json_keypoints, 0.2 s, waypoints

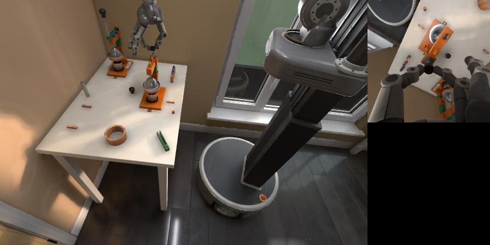R 666 26 1047, 0 -2 -100, 70 72 -2, 20, tips 0 -23 175, 30 94 176, 0 21 177, -30 99 175. Base. Camera 254 767 1426, 18 -65 -74, -93 -35 8
{"arm": {"points": [666.2, 28.1, 1167.2, 651.9, 11.5, 1047.6, 679.6, 40.1, 1046.9], "thumb": [0.0, -22.5, 174.9], "index": [30.3, 94.5, 176.1], "middle": [0.0, 20.6, 176.8], "ring": [-30.3, 99.4, 174.8]}, "base": [0.0, 0.0, 0.000]}

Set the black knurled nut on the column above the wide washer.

{"arm": {"points": [663.0, 27.1, 1164.1, 654.9, 16.4, 1044.1, 672.6, 34.6, 1044.0], "thumb": [0.0, -5.2, 168.0], "index": [30.3, 95.4, 176.0], "middle": [0.0, -4.6, 166.0], "ring": [-30.3, 99.2, 175.0]}, "base": [-0.1, 0.0, 0.000]}
